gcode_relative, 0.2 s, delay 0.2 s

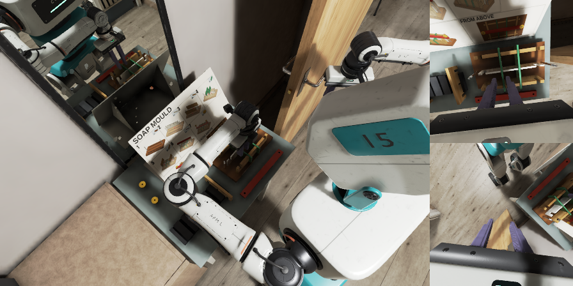R 305 -295 1086, 0 0 -100, 70 71 0, 48. L 419 18 945, 0 0 -100, 19 -98 0, 26. Base. Camera 114 339 1856, 39 -25 -89, -62 -78 -5

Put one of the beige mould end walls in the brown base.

T2 G91 G1 X-18.9 Y44.9 Z10.0
